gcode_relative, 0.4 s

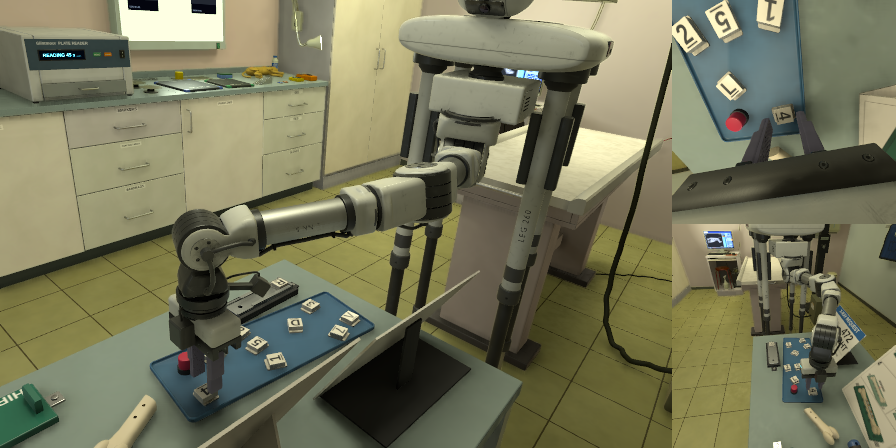R 914 -137 45, 0 -1 -100, 21 98 -1, 35. Camera 1306 279 552, -80 -44 -41, -52 85 8

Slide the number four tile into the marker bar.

G91 G1 X0.0 Y-0.3 Z-15.7 A0.0 B-0.1 C-0.2 S34.8
